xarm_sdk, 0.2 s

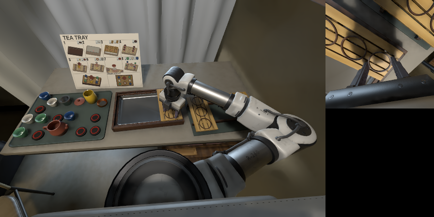R 603 -69 57, -1 0 -100, -66 -75 1, 59. Base. Camera 241 -4 605, 58 -4 -82, -6 -100 0
arm.set_servo_cartesian([602.9, -68.6, 57.1, 179.6, 0.4, -41.4])
arm.set_gripper_position(456)
base.move(0.0, 0.0, 0.0)

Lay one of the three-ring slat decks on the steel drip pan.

arm.set_servo_cartesian([602.7, -69.7, 46.0, 179.9, 0.0, -41.9])
arm.set_gripper_position(387)
base.move(0.0, -0.1, 0.0)
